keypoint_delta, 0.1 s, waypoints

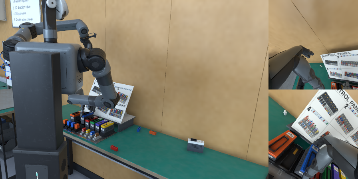R -341 582 1526, 2 100 -1, 58 -1 81, 96, tips 17 -12 122, 29 101 125, 6 100 125, -14 43 56. L -344 143 1612, 0 100 0, -4 0 -100, 96, tips 17 13 122, 29 -106 123, 6 -107 125, -18 -107 121. Base. Camera 694, 1 24 97, 100 -4 0

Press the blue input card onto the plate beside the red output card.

R500519500509500512492499490t501540504i499483503m500480499r500500500 L500500500 B500500500
